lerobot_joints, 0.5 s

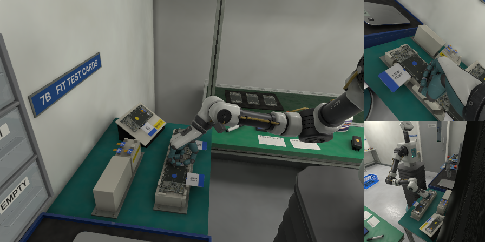R joints -5 40 113 55 -63 -6, 419 -311 46, -2 18 -98, 93 37 5, 1, tips 18 34 106, 19 57 108, 7 44 69, -10 41 61, -22 40 55. Torso joints 418. Base. Camera 342 310 594, 11 -85 -51, -99 -16 4
{"j1.pos": -5.2, "j2.pos": 40.3, "j3.pos": 112.7, "j4.pos": 55.0, "j5.pos": -63.0, "j6.pos": -5.6, "grip.pos": 1, "thumb_x.pos": 18.0, "thumb_y.pos": 34.0, "thumb_z.pos": 106.1, "index_x.pos": 19.1, "index_y.pos": 56.6, "index_z.pos": 108.4, "middle_x.pos": 6.6, "middle_y.pos": 44.1, "middle_z.pos": 68.6, "ring_x.pos": -9.8, "ring_y.pos": 41.5, "ring_z.pos": 60.9, "little_x.pos": -21.7, "little_y.pos": 40.2, "little_z.pos": 54.8, "t1.pos": 417.8, "forward.pos": 0.0, "left.pos": 0.0, "turn_left.pos": 0.0}

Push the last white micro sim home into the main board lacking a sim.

{"j1.pos": -4.4, "j2.pos": 34.7, "j3.pos": 115.0, "j4.pos": 41.7, "j5.pos": -69.4, "j6.pos": 1.8, "grip.pos": 0, "thumb_x.pos": 17.9, "thumb_y.pos": 36.0, "thumb_z.pos": 105.0, "index_x.pos": 19.5, "index_y.pos": 53.7, "index_z.pos": 107.0, "middle_x.pos": 6.6, "middle_y.pos": 44.2, "middle_z.pos": 68.5, "ring_x.pos": -9.8, "ring_y.pos": 41.5, "ring_z.pos": 60.8, "little_x.pos": -21.5, "little_y.pos": 40.2, "little_z.pos": 54.6, "t1.pos": 417.8, "forward.pos": -0.1, "left.pos": 0.0, "turn_left.pos": 0.0}
